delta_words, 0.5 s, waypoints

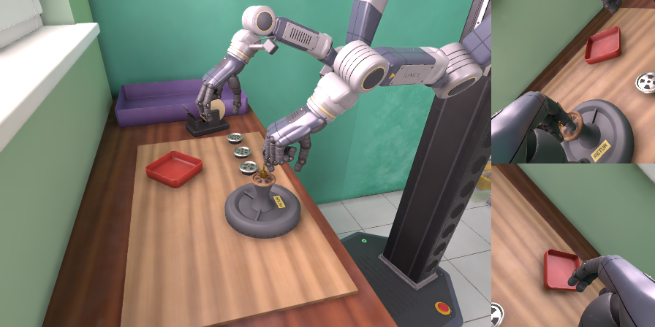R -62 321 751, 0 100 0, -88 0 -48, 60, tips 15 10 125, 24 84 125, 6 84 125, -10 40 66, -21 39 60. L 78 354 548, 0 100 0, 100 0 1, 24, tips 15 -19 125, 15 -74 125, 6 -44 74, -10 -40 66, -21 -39 60. Base. Camera 477, 0 54 84, 100 1 0

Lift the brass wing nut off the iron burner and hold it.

R left 1 tipaway 0 open 1t500500500i500500500m500498500r500500501l501500499 L left 32 near 3 tipaway 0 open 1t500499499i500500501m500500501r500499501l500500499 B500500500
